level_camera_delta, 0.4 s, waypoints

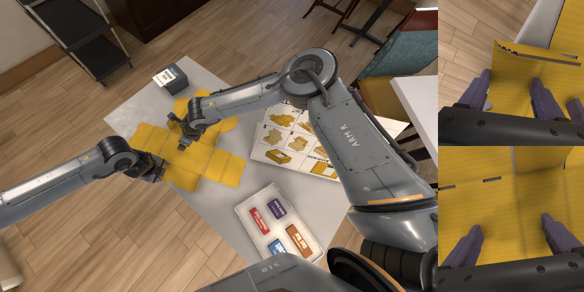R -154 688 302, -35 93 14, 35 -1 94, 92. L -244 693 154, 4 99 11, 35 -11 93, 63. Base. Head -20 69. Camera 1508, 0 93 36, 100 0 0

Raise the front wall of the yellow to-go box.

R501500501501500500502 L500499502500500500497 B500500500
